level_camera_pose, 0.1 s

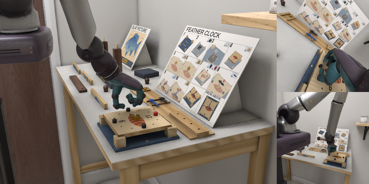R -37 359 885, 0 100 0, 93 0 37, 13, tips 18 27 106, 17 67 108, 6 44 74, -10 41 66, -21 39 60. Base. Camera 410, -1 32 95, 100 2 0
R491590471500600500593500537013t500500500i500500500m500500500r500500500l500500500 B500500500

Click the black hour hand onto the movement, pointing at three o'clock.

R492584473506600500592495539013
